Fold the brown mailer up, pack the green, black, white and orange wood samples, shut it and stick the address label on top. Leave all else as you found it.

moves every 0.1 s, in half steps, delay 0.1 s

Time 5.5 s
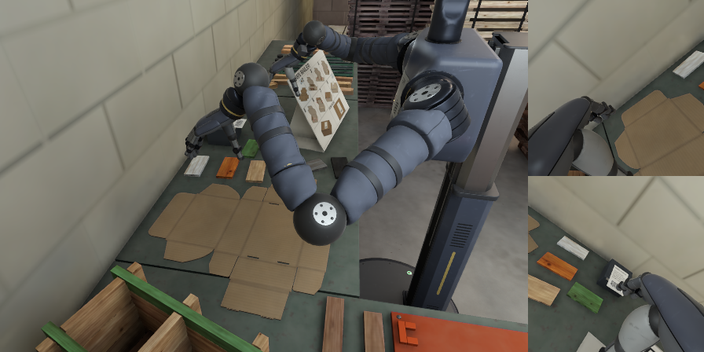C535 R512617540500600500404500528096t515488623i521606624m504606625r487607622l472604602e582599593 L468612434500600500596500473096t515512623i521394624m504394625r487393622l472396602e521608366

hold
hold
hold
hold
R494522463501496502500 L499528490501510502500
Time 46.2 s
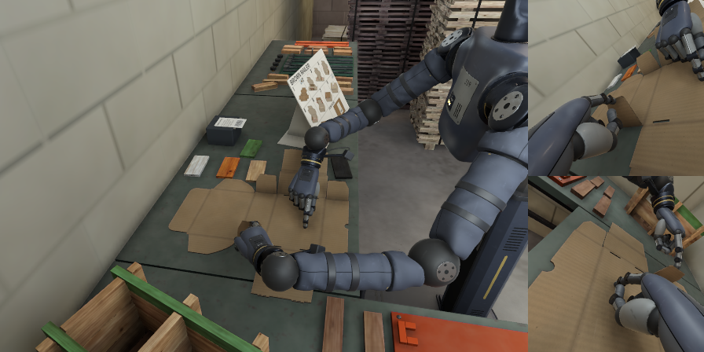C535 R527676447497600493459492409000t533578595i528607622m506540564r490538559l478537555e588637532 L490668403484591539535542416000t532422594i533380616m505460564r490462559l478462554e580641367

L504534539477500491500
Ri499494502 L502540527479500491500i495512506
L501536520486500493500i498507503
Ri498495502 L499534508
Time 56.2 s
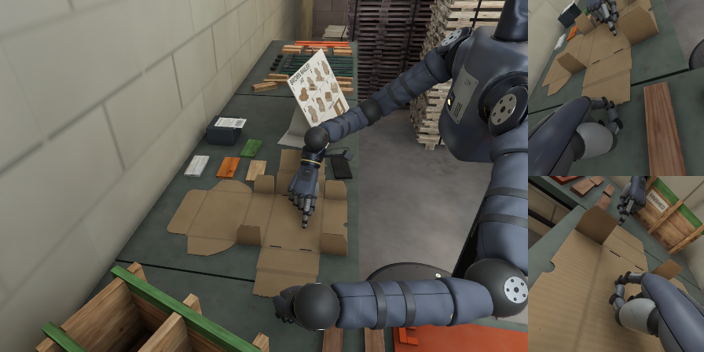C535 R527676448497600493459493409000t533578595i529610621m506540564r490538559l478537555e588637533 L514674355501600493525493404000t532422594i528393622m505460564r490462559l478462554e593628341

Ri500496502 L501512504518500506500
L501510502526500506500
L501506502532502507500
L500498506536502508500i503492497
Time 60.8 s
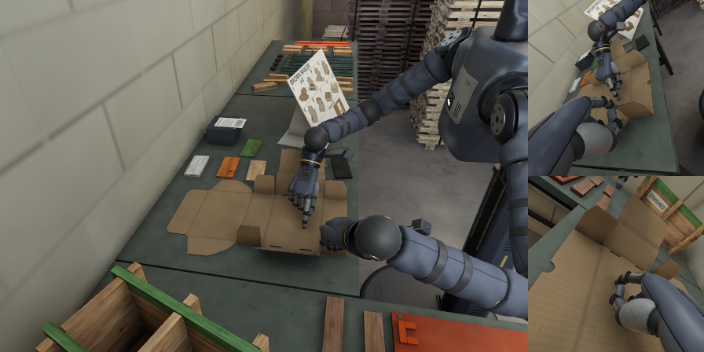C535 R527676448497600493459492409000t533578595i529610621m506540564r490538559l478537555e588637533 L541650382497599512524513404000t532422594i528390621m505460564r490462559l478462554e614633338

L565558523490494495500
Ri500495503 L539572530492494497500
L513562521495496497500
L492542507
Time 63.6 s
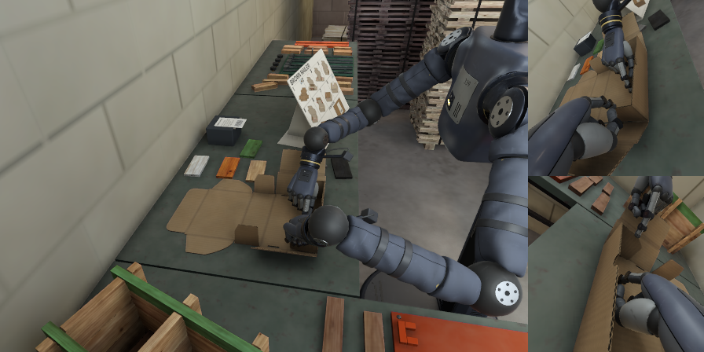C535 R526676448497600493458493409000t533578595i529612621m506540564r490538559l478537555e588637532 L521659394498600506529506404000t532422594i527388621m505460564r490462559l478462554e597637347

Ri502486504 L526494493i501502501e520504493
L549480489
Ri502486504 L560476487
L558474487i500502500
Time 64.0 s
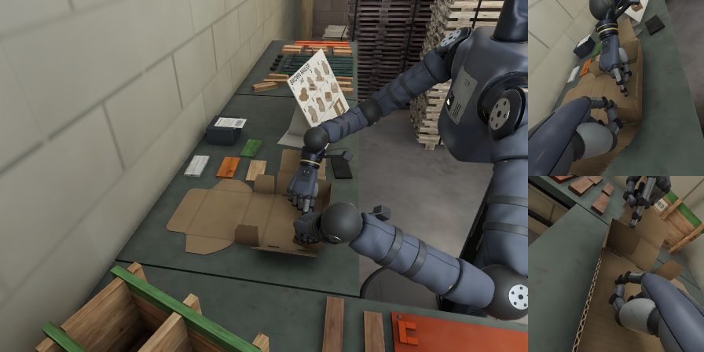C535 R526676448497600493458493409000t533578595i529611621m506540564r490538559l478537555e588637532 L528656393498600505529506404000t532422594i529389622m505460564r490462559l478462554e601637345

Ri502485505 L526456496499506498500i500502500
L487438506499514498500i500500499
L448448519499516498500
Ri501486504 L423468530500514500500
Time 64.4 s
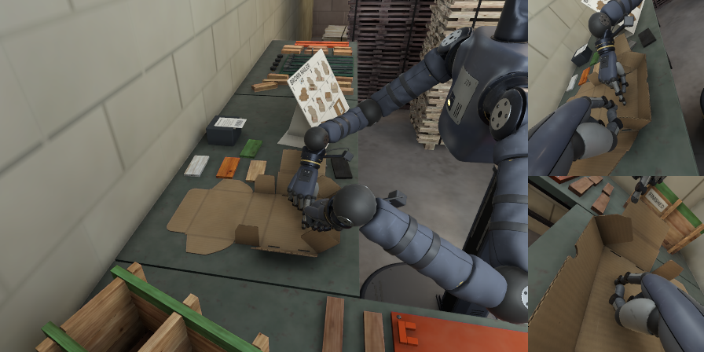C535 R526676448497600493458493409000t533578595i530610622m506540564r490538559l478537555e588637532 L531645393498600504523505403000t532422594i529391622m505460564r490462559l478462554e601633342

L414478532502514499500
L412480533500514500500
L412482533500514500500
L420482532501514502500
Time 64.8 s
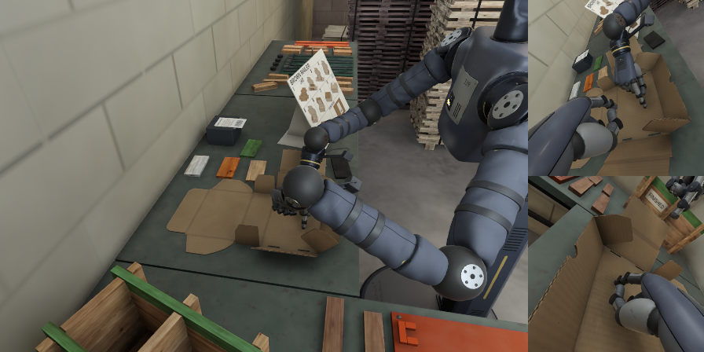C535 R526676447497600493458493409000t533578595i530610622m506540564r490538559l478537555e588637532 L512640400500600505512505401000t532422594i529390621m505460564r490462559l478462554e580628350

L450488519
Ri500487503 L484496506
L499500498498500501500
hold
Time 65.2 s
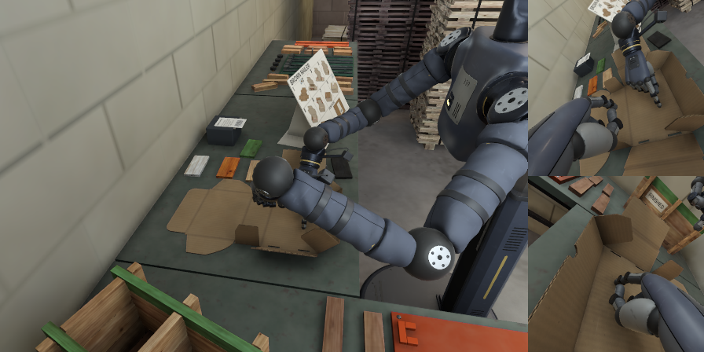C535 R526676447497600493458492409000t533578595i530610621m506540564r490538559l478537555e588637532 L503638404500600505507505400000t532422594i529390621m505460564r490462559l478462554e569624357

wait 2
Ri500486504
hold
L500500500
hold
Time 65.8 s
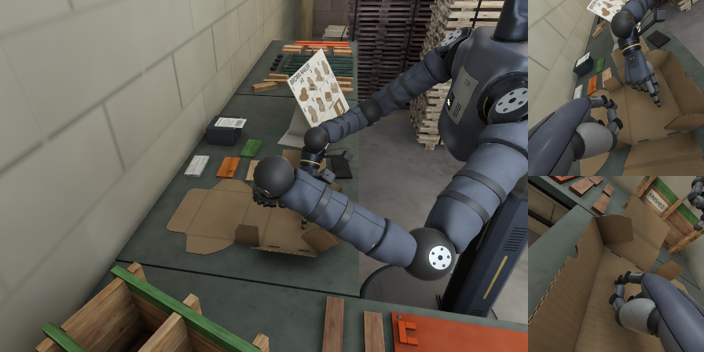C535 R526676447497600493459493409000t533578595i529610621m506540564r490538559l478537555e588637532 L503638404499600504507504400000t532422594i529390621m505460564r490462559l478462554e569624357

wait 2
Lt500501503m500500501
Lt499514516i498501502m500502512
Lt494540529i497502502m500490540r500500502l500500501
Lt489568529i495506504m500459557r500500503l501499503
Lt486574515i496504502m501435547r500498506l501500503
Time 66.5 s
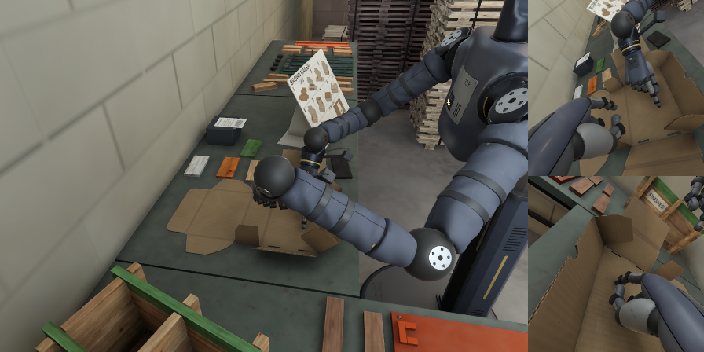C535 R526676447497600493459493409000t533578595i529610621m506540564r490538559l478537555e588637532 L503638404500600504507504400000t531436610i527391622m505462579r490462559l478462554e569624357

Ri500485505 Lt487553501m501444522r500498506l501499504
Lt492528495m500470503
Lm500489499r500499501l500499502
Lr500499501
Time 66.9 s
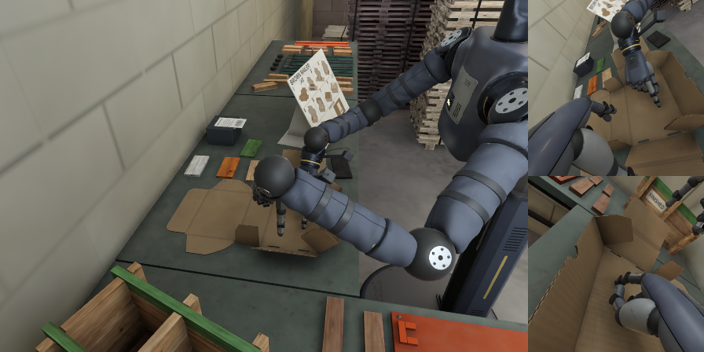C535 R526676447497600493459493409000t533578595i529610622m506540564r490538559l478537555e588637532 L503638404500600504507504400096t516508624i523394624m506398626r491460566l479462559e569624357

Ri500486504 L487504509500506500500t500490501i500506501m500506500
Ri500487504 L458510534497518500500t500484501i500512501m500511499
L432514556494528500500t500485501i500513501m500511500
Ri500487503 L420516564493532501500t500488500i500511500m500511500
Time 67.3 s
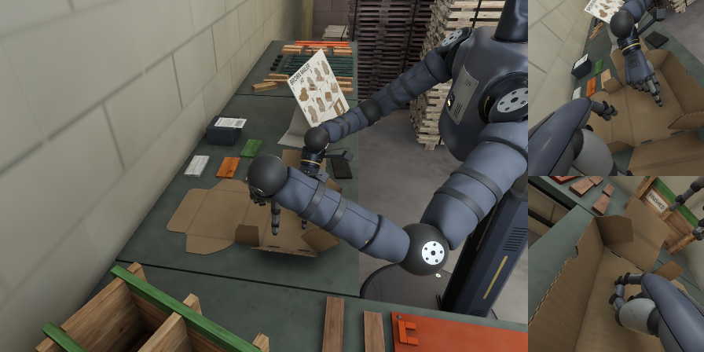C535 R526676447497600493459493409000t533578595i528609622m506540564r490538559l478537555e588637532 L500639407500600504500504400086t515503624i523401626m506401626r491459566l479461560e565622362

Ri500488503 L426522556494528502500t500487500i500510500m500512500
L442538531496520501500t500486500i500510500m500512500
Ri500486504 L459544511498510501500t500487500i501510500m500512500
L479526503i500511500m500512500
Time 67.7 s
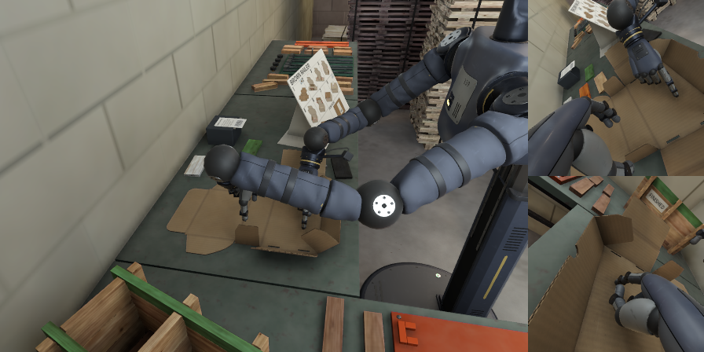C535 R526676448497600493459492409000t533578595i529611621m506540564r490538559l478537555e588637532 L484644418501600500480500402056t515486625i523415626m506415625r491459566l479461560e550611380

Lt500498500i500510500m500505500
Lt500498500i500506500m500505500
L499502498500500500500i500502499r500500499
L499502498t499500500i500501500m500502500
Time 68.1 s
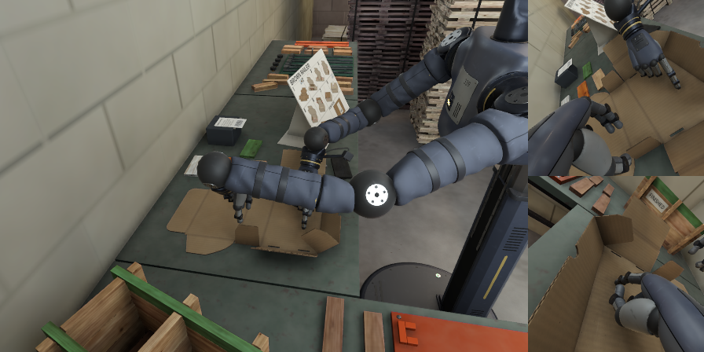C535 R526676447497600493459493409000t533578595i529610621m506540564r490538559l478537555e588637532 L482647418500600500479500402038t515479625i523427626m506425625r491459566l479461560e549609383

Lt500497499i500503499m500502499
Lt500499500i500501500m500501500r499500500
hold
Ri500485504 Lt500501500
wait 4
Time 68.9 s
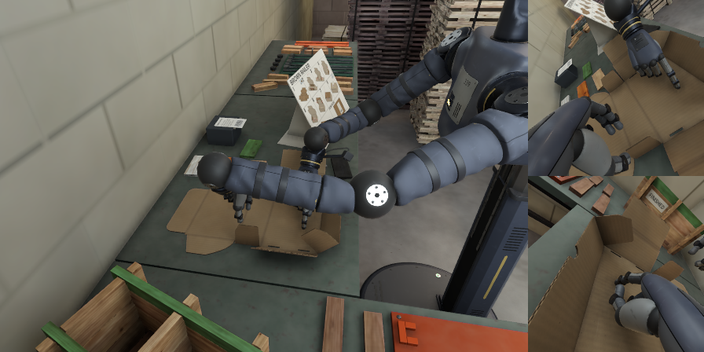C535 R526676447497600493459492409000t533578595i529610621m506540564r490538559l478537555e588637532 L482648418500600500479500402034t515478624i524429625m506428625r490459566l479461560e549609383

L498508501
L498524501
L499538498
L499542498
L500544500
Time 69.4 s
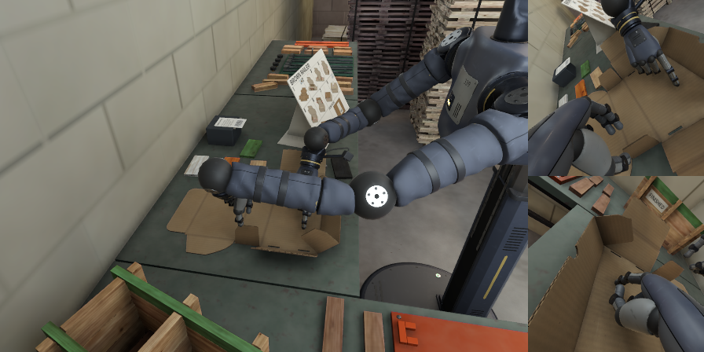C535 R526676447497600493459492409000t533578595i529610621m506540564r490538559l478537555e588637532 L482652418500600500479500402034t515478624i524429625m506428625r490459566l479461560e549610383

L497544500
L497536500
L498518501
Ri500486503
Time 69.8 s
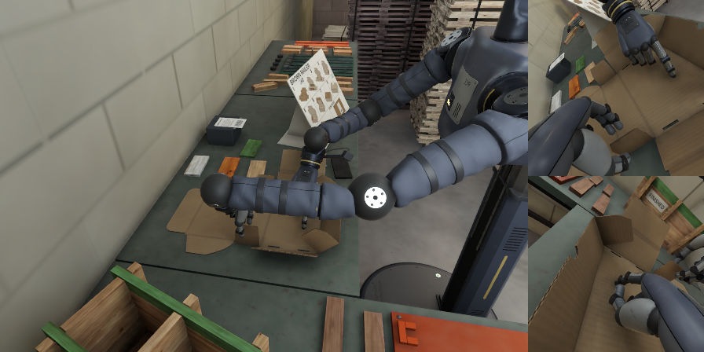C535 R526676447497600493459492409000t533578595i529610621m506540564r490538559l478537555e588637532 L482660418500600500479500402034t515478624i524429625m506428625r490459566l479461560e550612385

hold
Lt500496500i500504500m500505500
Ri500485504
Lt500496500i500504500m500505500
Lt500496500i500505500m500505500
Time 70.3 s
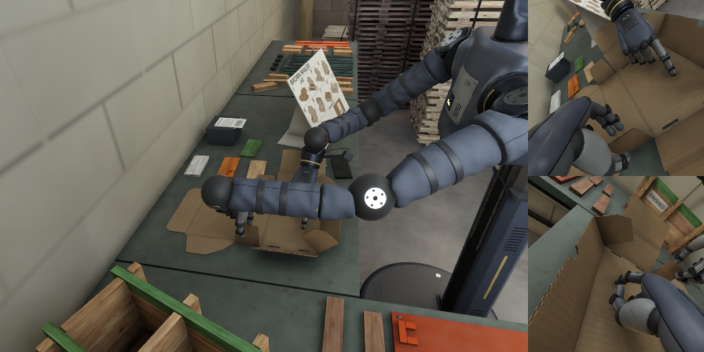C535 R526676447497600493459493409000t533578595i529610621m506540564r490538559l478537555e588637532 L482661418500600500479500402028t515475624i524432625m506432625r490459566l479461560e550612385

Ri500484504 Lm500505500
Ri500483505 Lt500497500i500505500m500505500
Lt500496500i500505500m500505500
Li500505500m500505500
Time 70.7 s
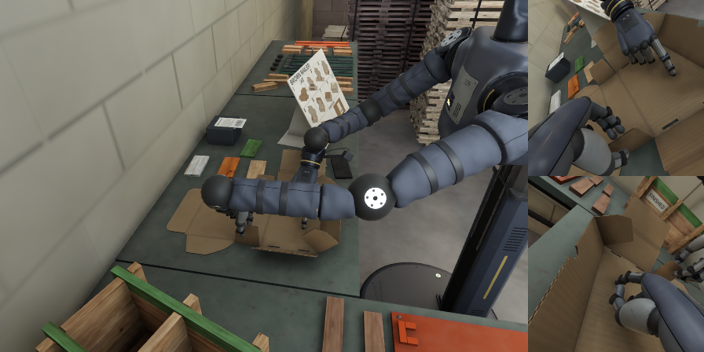C535 R526676447497600493459493409000t533578595i529610621m506540564r490538559l478537555e588637532 L482661418500600500479500402019t515472624i524437625m506438625r490459566l479461560e550612385

Ri500484504 Lt500496500i500505500m500505500
Lt500496500i500505500m500505500
Lt500496500i500505500m500505500
Lt500496500i500505500m500506500
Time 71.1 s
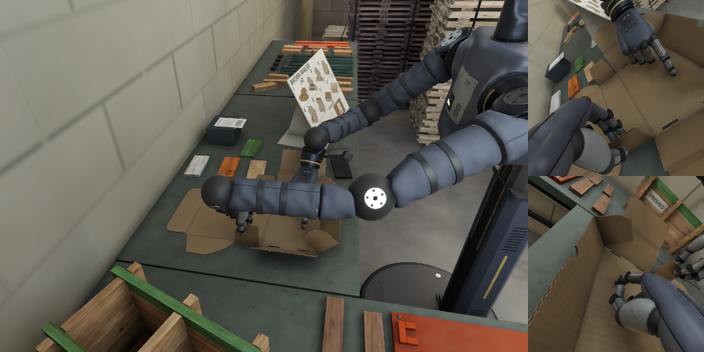C535 R526676447497600493459492409000t533578595i529609621m506540564r490538559l478537555e588637532 L482661418500600500479500402010t515468624i524442625m506443626r490459566l479461560e550612385

Lt500496500i500505500
Ri500485504 Lt500496500
Lt500497499i500502499m500502498
Lt501491497i499504498m500505497r500500498l500500498
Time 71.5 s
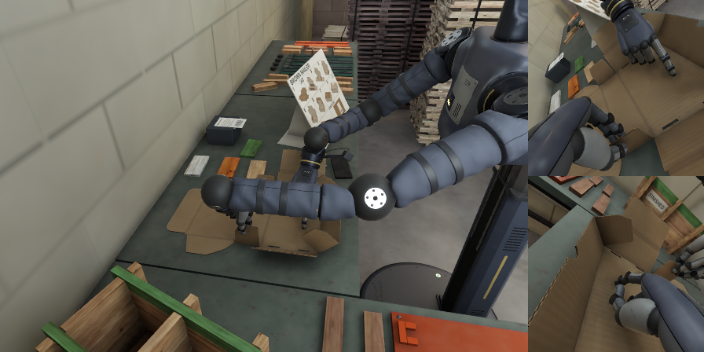C535 R526676447497600493459492409000t533578595i529609621m506540564r490538559l478537555e588637532 L482661418500600500479500402001t515464625i524448626m506448626r490459566l479461560e550612385

Lt501485494i498506496m500508495r500500497l501500497
Lt502484494i498507497
Lt501484494i498508497m499509496r500500497l501499497
Lr500500497
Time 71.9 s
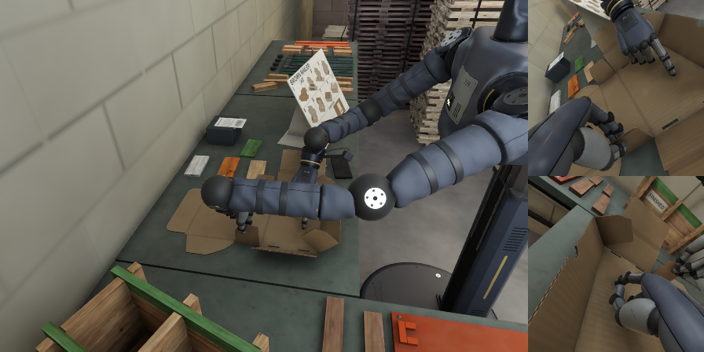C535 R526676447497600493459492409000t533578595i529609621m506540564r490538559l478537555e588637532 L482661418500600500479500402000t515462624i524449625m507449625r490460563l479461557e550613385

L504498499l501500498
Ri500486505 L513492500i498507497r500499497l500500498
L521488497
L530486492t502484494r500499497l500500498
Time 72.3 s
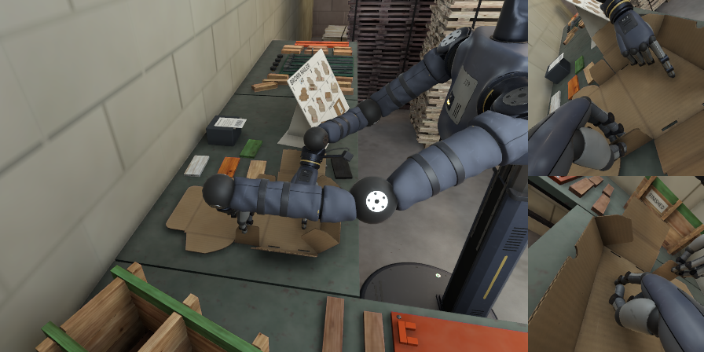C535 R526676447497600493459492409000t533578595i529610622m506540564r490538559l478537555e588637532 L483661418500600500479500402000t515462624i524449625m507449625r490460560l479460555e551614384

Ri499485504 L536488490
Ri498484504 L538490491r500499498l500499498
L539496493
Ri497486504 L539502493
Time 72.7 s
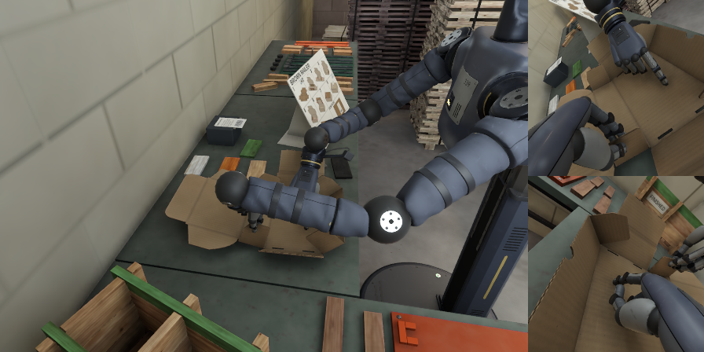C535 R527676447497600493460492409000t533578595i533609622m506540564r490538559l478537555e588637532 L490658417499600500479499402000t515463624i524449625m507451625r490459557l479460552e557621376

Ri496488503 L539506493t503483494m499506497r500499499l500499499
Ri495488503 L540514492
Ri495489503 L538522491
Ri494487503 L535528491
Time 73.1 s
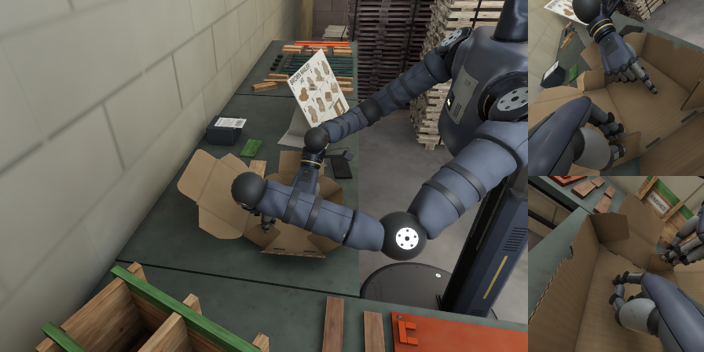C535 R527676447498600493460492409000t533578595i534609622m506540564r490538559l478537555e588637532 L497658415499600500479499402000t514463624i524449625m506451625r490458556l478459551e563626370

Ri494487504 L530532492
Ri493487504 L522532495
Ri493487504 L513528497
Ri493487504 L506524498
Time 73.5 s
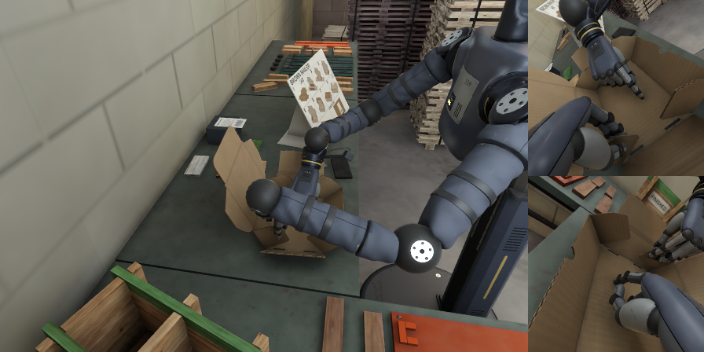C535 R527676447498600493460493409000t533578595i532610621m506540564r490538559l478537555e588637532 L505662414499600500479500402000t515462624i524448625m506451625r490457556l478459551e568630366

Ri492487504 L503526497
L500528497
L497528497
hold
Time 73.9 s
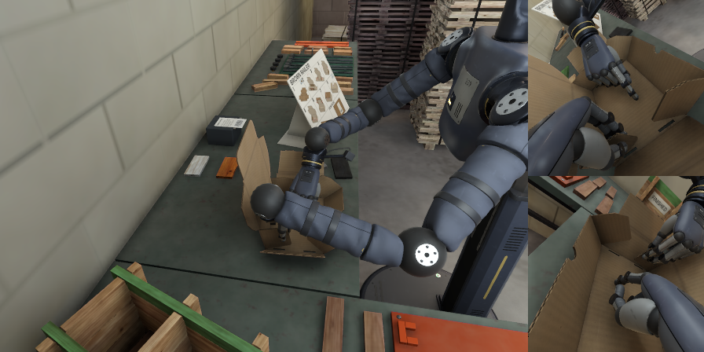C535 R528676447498600493460493408000t533578595i530610621m506540564r490538559l478537555e588637532 L507664413499600500479500402000t517462624i524448625m506451625r490457556l478459551e570632365

Ri494486504 L492518499i497510496
hold
hold
hold
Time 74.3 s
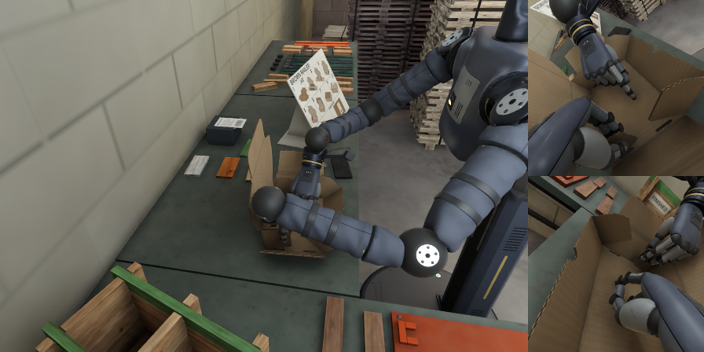C535 R528676447498600493460493408000t533578595i528610621m506540564r490538559l478537555e588637532 L508666413499600500478500402000t518462624i524447626m506451625r490457556l478459551e570632365

R491476508510496496500
R491430508510490496500
R497400505507486499500i501498500
R507400515506486498500i504508498 Lt499484494m499505497
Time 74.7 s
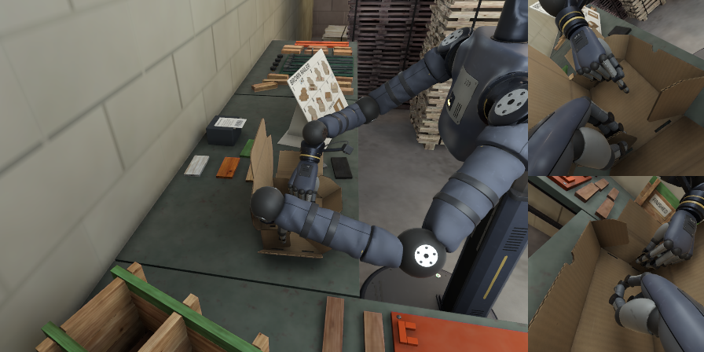C535 R527669448499600496464496407000t533578595i523597625m506540564r490538559l478537555e585634533 L507667413500600500478500402000t517462624i524448626m506451625r490457556l478459551e570632365

R524414537504486499500i505511497
R538430557504484499500i504509497
R545444567503484497500i502505498
R543454566500486497500
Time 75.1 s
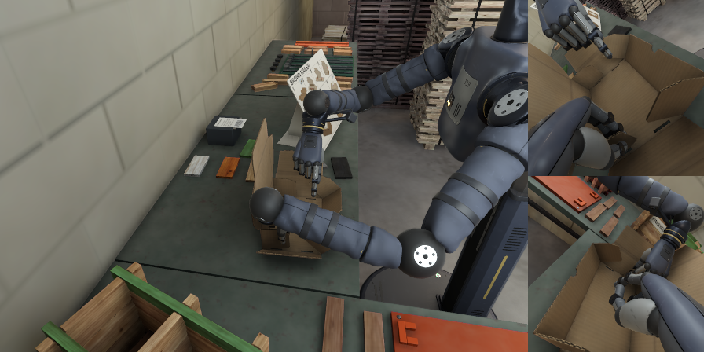C535 R532649456499600499475499403000t533578595i528607622m506540564r490538559l478537555e581626540 L507667413500600500478500402000t517462624i524448626m506450624r490457556l478459551e570632365

R527474540502492499500
R509492513
hold
Lt498485494m500505498
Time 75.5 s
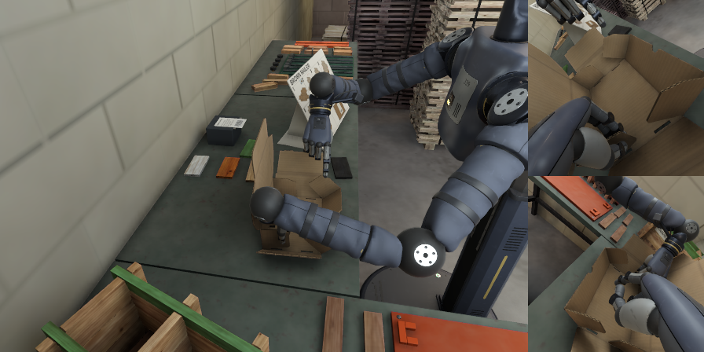C535 R538643465499600500481500402000t533578595i529609621m506540564r490538559l478537555e584624548 L507667413500600500479500402000t517462624i524447626m506450624r490457556l478459551e570632365

hold
hold
R500502500t500498502i499500500
Rt499484516i496500501m500500501
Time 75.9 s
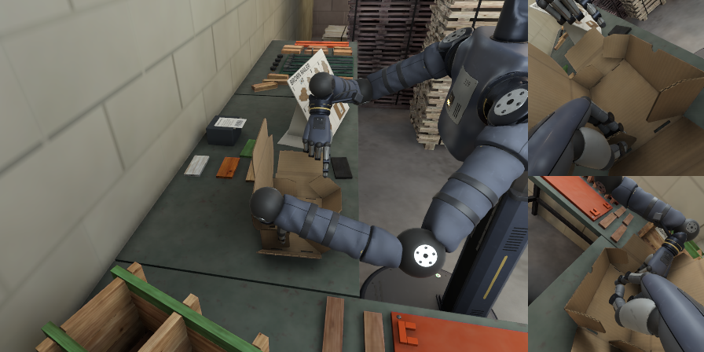C535 R538643465500600500481500402000t533578595i529609621m506540564r490538559l478537555e584624547 L507667413500600500479500402000t517462624i524447626m506450625r490457556l478459551e570632365

Rt494457529i491498502m500501505r500500502l501500501
Rt489432528i489496502m501501506r500500503l501501502
Rt487432515i492496502m500502508r500502506l501501503
Rt487449501i495498501m500503506
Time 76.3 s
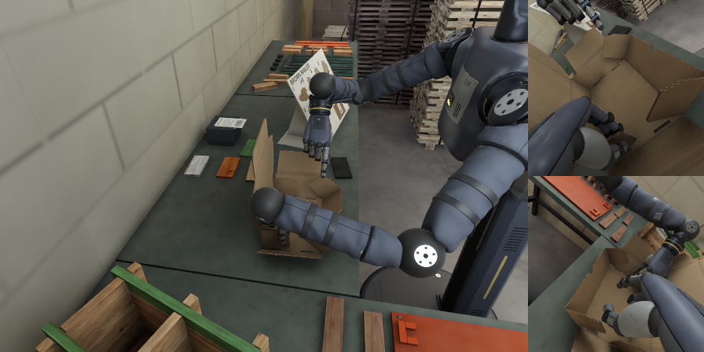C535 R538643465500600500481500402019t528541622i520608623m506541568r490538560l478537556e584624547 L507667413500600500479500402000t517462624i524447626m506450625r490457556l478459551e570632365

Rt492472496
Rl500500501
Rr500501501l500500501 Lt497485494m499504499
R497508500500498500500t499512501i499493502l500501502
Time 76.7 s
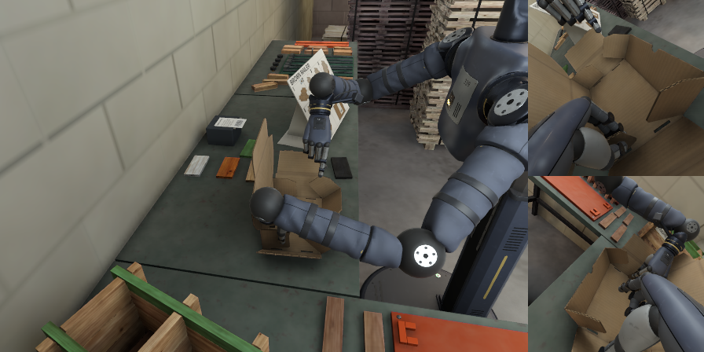C535 R538643465500600500481500402070t516490624i515605624m506544574r490540565l479538558e584624548 L507667413500600500479500402000t517462624i524447626m506450625r490457556l478459551e570632365

R493522501500496500500t500515501i500488501
R493524501499496498500t500514501i500488501
R496514501t500510500i500491500
Rt500512500i500490500
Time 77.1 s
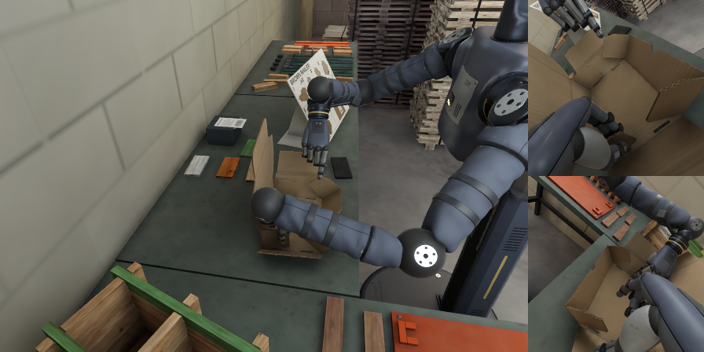C535 R537646465500600500483500401051t515503625i515593626m506544574r490540566l478539560e584625547 L507667413500600500479500402000t516461624i524447626m506450625r490457556l478459551e570632365

Rt500512500i500489500
Rt500510500i500491500
Rt500509500i500490500
Rt500499500i500499500
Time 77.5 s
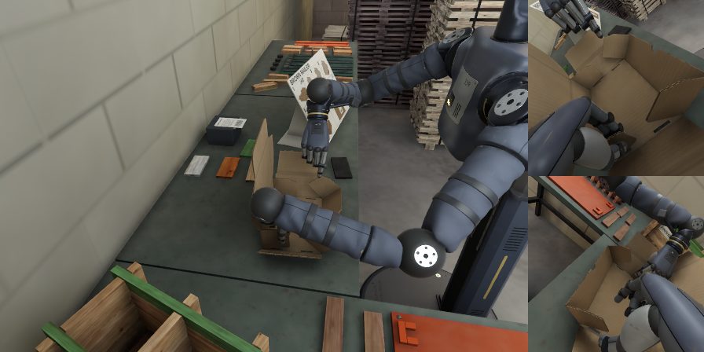C535 R537647465500600500484500401032t515515625i515581626m506544574r490541566l478539560e585625547 L507667413500600500479500402000t516461624i524447626m506450625r490457556l478459551e570632365

Rt500504499i500493499m500500499r500500499l501500499
Ri500494499m500499500r499500500l501500500
Rt500504500i500494500m500500501
Rt500502500i500497500m500500501
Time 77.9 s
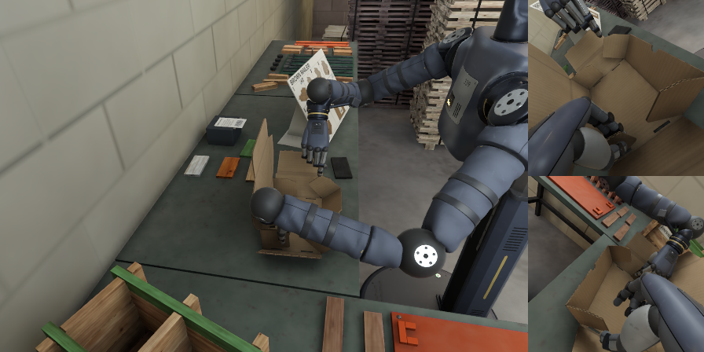C535 R537647465500600500483500401024t515520624i515574625m506544574r490540565l479539559e585625547 L507667413500600500479500402000t516461624i524447626m506450625r490457556l478459551e570632365

Rt500507499i501493499m500500498r500500499l500500498
Rt500501500i500497500m500500499r501500500l500500499
Ri499501500m500500501r500500501l500500501
Rm500500501r500500501l500500501
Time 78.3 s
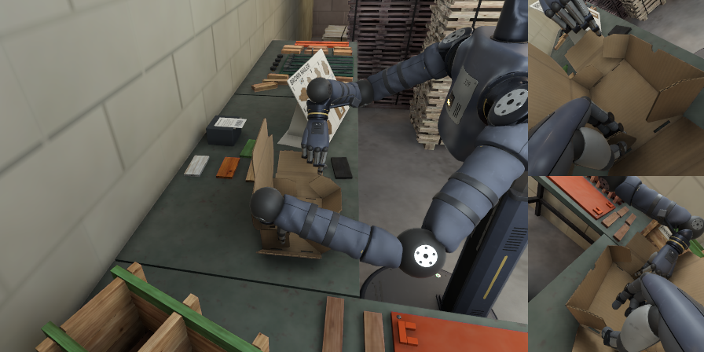C535 R537647465500600500483500401016t516525624i516568625m506543573r490540565l479539559e585625547 L507667413500600500479500402000t516461624i524447626m506450625r490457556l478459551e570632365

hold
Ri500501500
Lt496485494
R497510500
R497526500
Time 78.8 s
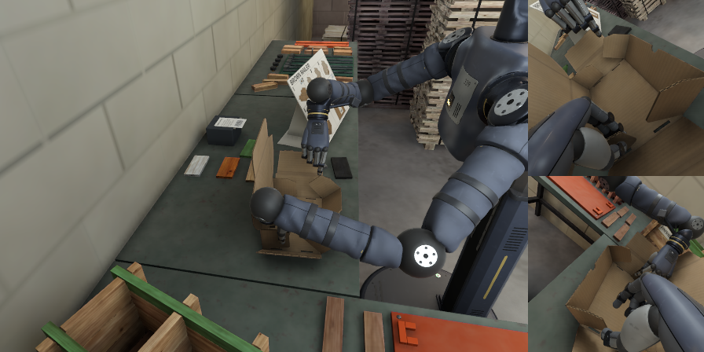C535 R537647465500600500483500401020t515523624i515572625m506543574r490540566l478539560e585625547 L507667413500600500479500402000t516461624i524447626m506450625r490457556l478459551e570632365

R500540500
R500544500
R498542501
R498540501
